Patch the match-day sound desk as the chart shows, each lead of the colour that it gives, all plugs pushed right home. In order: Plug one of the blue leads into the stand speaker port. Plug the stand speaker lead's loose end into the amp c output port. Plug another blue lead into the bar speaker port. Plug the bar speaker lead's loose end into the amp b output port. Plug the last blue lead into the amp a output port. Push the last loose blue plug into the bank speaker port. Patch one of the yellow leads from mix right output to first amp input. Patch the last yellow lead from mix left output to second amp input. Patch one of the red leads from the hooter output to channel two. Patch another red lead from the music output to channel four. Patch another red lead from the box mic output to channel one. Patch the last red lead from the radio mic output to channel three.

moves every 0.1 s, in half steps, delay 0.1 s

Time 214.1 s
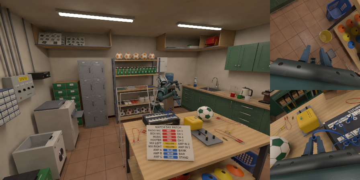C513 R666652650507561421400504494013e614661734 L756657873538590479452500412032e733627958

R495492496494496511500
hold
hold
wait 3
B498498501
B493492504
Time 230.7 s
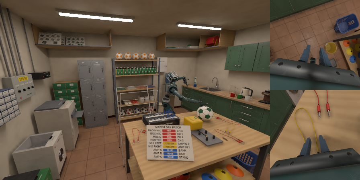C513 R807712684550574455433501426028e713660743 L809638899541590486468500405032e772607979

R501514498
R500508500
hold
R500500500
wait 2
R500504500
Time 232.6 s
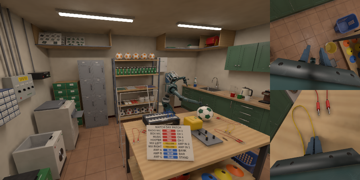C513 R807714683550574455433500426003e714661743 L809638899541590486468500405032e772607979

hold
R504500502
R501496503
R501488503
R497480501
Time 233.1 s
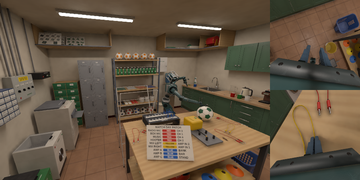C513 R807714684550574455433501426003e714660743 L809638899541590486468500405032e772607979

R496472503
R494464506
R496450507
R495438509498500499500
R496426512
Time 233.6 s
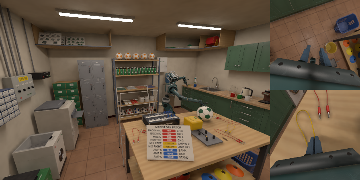C513 R806703685550574455433501426003e709656741 L809638899541590486468500405032e772607979

R495416513497500496500
R494408515497500496500
R494404515497500496500
R497396514496500495500
R496388516496500495500
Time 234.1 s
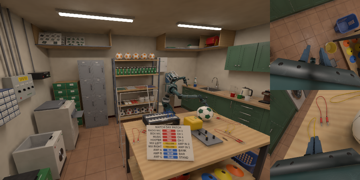C513 R805679689552571453433501426003e705648739 L809638899541590486468500405032e772607979

R495382518496500495500
R493378517494500494500
R493384517494500494500
R495388518496500495500
R495386518496500495500
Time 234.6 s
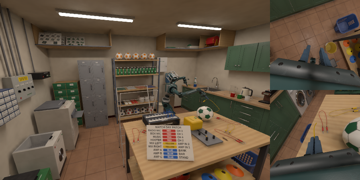C513 R803646694556566449433500426003e708642739 L809638899541590486468500405032e772607979

R493380517494500494500
R492380519494500494500
R492380519494500494500
R491384522494500494500
R489392528496498495500
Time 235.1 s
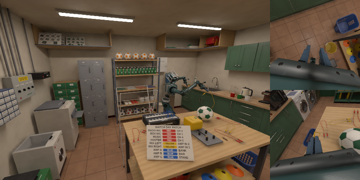C513 R802613699559560446433500426003e718631741 L809638899541590486468500405032e772607979

R490406536496496495500
R492418541497496496500
R492430550498494499500e513456514
R489436560497492501500e501456512
R488446570499490502500e493460510
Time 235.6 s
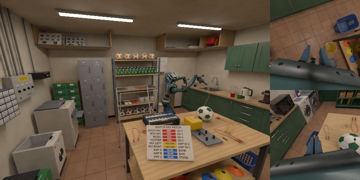C513 R799589710563557447436499423003e723619745 L809638899541590486468500405032e772607979

R487456579502488501500e494466508
R488470586501484503500e488470505
R489482594500484504500e478470504
R488488595503484504500e478472504
R485492596504482505500e484474505
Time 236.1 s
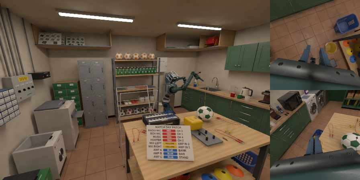C513 R795580734568558455446498416003e718610747 L809638899541590486468500405032e772607979

R487496597504482505500e483472507
R487496602504482505500e485470510
R487494606502480505500e492468514
R488494604502480505500e492464516
R488494600503482504500e493466517
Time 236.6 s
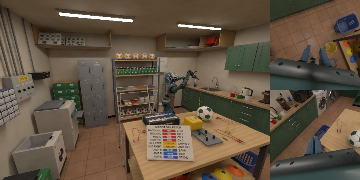C513 R791578762572562469462498408003e715602750 L809638899541590486468500405032e772607979

R486494594503484504500e501470519
R487494593503484504500e499468520
R488494591503484504500e502470522
R487494584502484501500e509476521
R490496574502486501500e512480520
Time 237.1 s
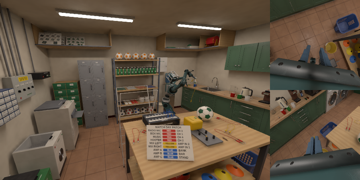C513 R788576788573565481476499403003e716593755 L809638899541590486468500405032e772607979

R491496563502488501500
R491496554502490501500
R494496542502492501500
R497498532502494501500
R499498520500496500500
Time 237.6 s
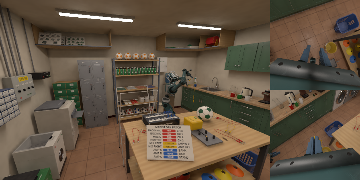C513 R786575803574566489485500401003e719590760 L809638899541590486468500405032e772607979

R498500512
R499500506500498500500
hold
hold
hold
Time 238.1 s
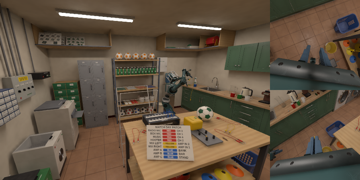C513 R785575806575566491487500401003e719589760 L809638899541590486468500405032e772607979

hold
hold
E505500
E525500
E556498
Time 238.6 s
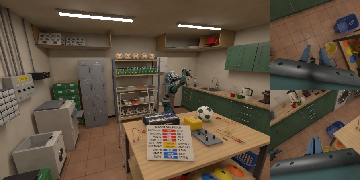C513 R785575806575566490487500401003e719589760 L809638899541590486468500405032e772607979

E589497
E614496
E626496
E622496
E602496
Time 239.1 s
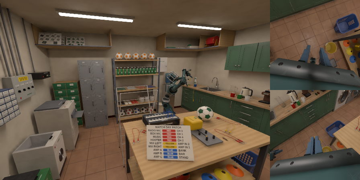C513 R785575805575566490487500401003e719589760 L809638899541590486468500405032e772607979

E569497
hold
hold
hold
hold
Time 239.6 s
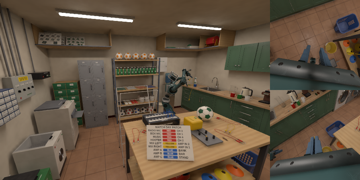C513 R785575805575566490487500401003e719589760 L809638899541590486468500405032e772607979

hold
hold
hold
hold
hold
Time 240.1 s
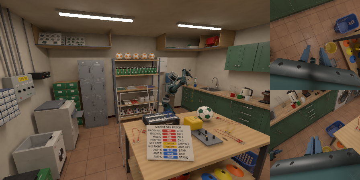C513 R785575805575566490487500401003e719589760 L809638899541590486468500405032e772607979

hold
hold
hold
hold
hold
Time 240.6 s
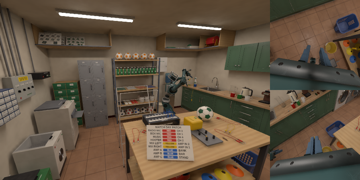C513 R785575806575566490487500401003e719589760 L809638899541590486468500405032e772607979

hold
hold
hold
hold
hold
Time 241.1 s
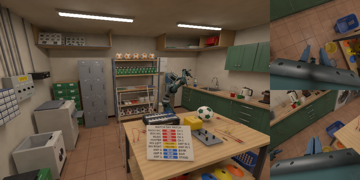C513 R785575806575566490487500401003e719589760 L809638899541590486468500405032e772607979

B498501504
B495503513
B491505526
B486507538
B481509550
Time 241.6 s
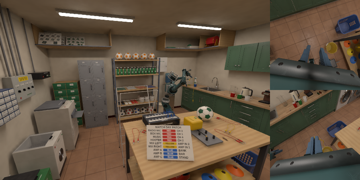C513 R787576812575566495493500400003e724589765 L805638907542590488473500404032e761607987

B478511558
B476512565
B474512571
B473513574
B473513573
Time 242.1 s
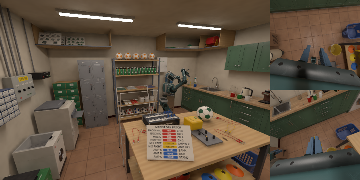C513 R787576845574566513517500401003e739589784 L782638941543590499497500400032e717607999

B474513571
B475512567
B478511561
B481509552
B485507542
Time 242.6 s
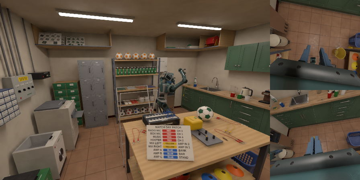C513 R779575878568566531542500409003e748589805 L750638970543590510523500403032e672607999

B489505529
B494503516
B498502507
B499503506
B498506513
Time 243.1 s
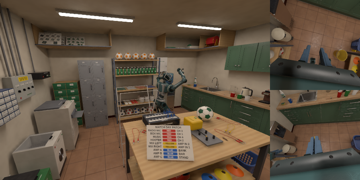C513 R775575887565566537549500413003e749589811 L738638976542590513531500405032e660607999

B496510523
B493514532
B491518540
B490521547
B489523553
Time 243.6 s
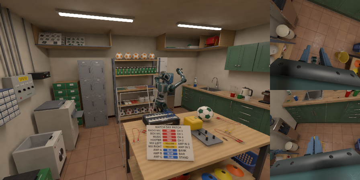C513 R769576905561566544559500419003e752589829 L722638989540590518541500409032e637607999

B487526559
B486528565
B485530570
B484531573
B483533576
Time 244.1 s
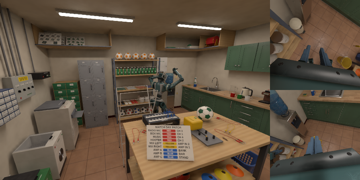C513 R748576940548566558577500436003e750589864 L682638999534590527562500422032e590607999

B482534579
B482534580
B482534581
B482534580
B483534578
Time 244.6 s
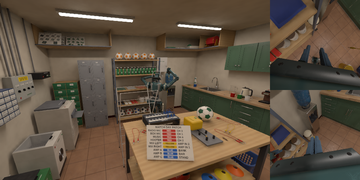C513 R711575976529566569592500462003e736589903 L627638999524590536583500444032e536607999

B483533577
B484532574
B485530569
B486528564
B487525559
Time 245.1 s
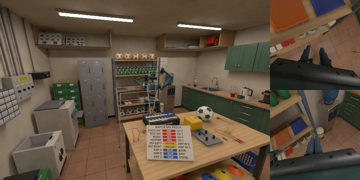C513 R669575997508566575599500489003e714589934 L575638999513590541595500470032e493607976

B489523553
B490520546
B492517539
B494514531
B496510523
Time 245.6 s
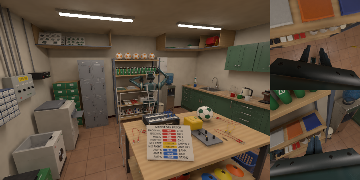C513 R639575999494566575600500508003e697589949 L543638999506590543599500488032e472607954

B497506515
hold
B500501501
B500502500
B500505501
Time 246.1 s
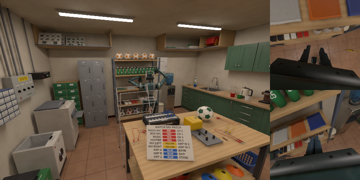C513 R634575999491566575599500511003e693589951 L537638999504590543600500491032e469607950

B500507502
B500509503
B500510504
B501512505
B501514505
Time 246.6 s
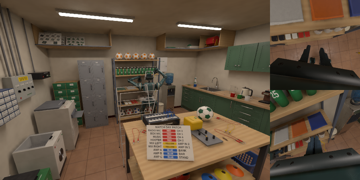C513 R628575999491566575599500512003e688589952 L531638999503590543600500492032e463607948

B501516505
B500517506
B500519507
B501520507
B501522508
